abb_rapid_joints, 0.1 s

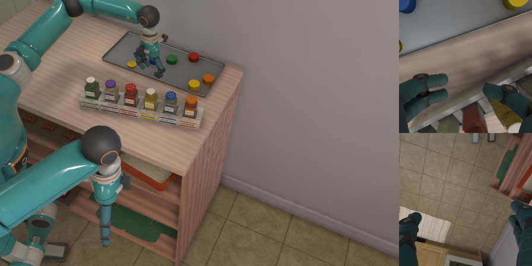R joints 157 72 -104 80 -56 105 129, 510 -252 1151, 0 0 -100, 0 100 0, 126, tips 0 -75 146, 12 74 147, -12 74 147. L joints 119 95 -81 92 -75 96 -18, 503 420 984, 1 0 -100, 74 -67 1, 45, tips 0 31 129, 12 -30 131, -12 -31 131. Torso joints 385. Base. Camera 666 -685 1947, 3 65 -76, 100 5 8
T_ROB_R: MoveAbsJ [157.4,71.7,-104.4,79.8,-56.0,104.9,128.6], vmax, fine, tool0;
T_ROB_R: g_MoveTo 126.1;
T_ROB_R: Set_thumb [0.0,-74.9,145.6];
T_ROB_R: Set_index [11.5,73.6,146.7];
T_ROB_R: Set_middle [-11.5,73.6,146.7];
T_ROB_L: MoveAbsJ [118.6,95.4,-80.9,92.5,-74.5,95.7,-18.1], vmax, fine, tool0;
T_ROB_L: g_MoveTo 44.9;
T_ROB_L: Set_thumb [0.0,31.4,129.3];
T_ROB_L: Set_index [11.5,-30.4,130.6];
T_ROB_L: Set_middle [-11.5,-30.8,130.6];
Set_torso [385.4];
Set_base [0.0,0.0,0.0];

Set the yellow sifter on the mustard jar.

T_ROB_R: MoveAbsJ [157.3,71.7,-104.5,79.8,-56.0,104.8,128.6], vmax, fine, tool0;
T_ROB_L: MoveAbsJ [114.2,103.5,-81.6,95.5,-74.6,92.7,-20.1], vmax, fine, tool0;
T_ROB_L: g_MoveTo 43.3;
T_ROB_L: Set_thumb [0.0,31.0,129.3];
T_ROB_L: Set_index [11.5,-30.7,130.7];
T_ROB_L: Set_middle [-11.5,-30.0,130.6];
Set_base [-0.1,0.0,0.0];
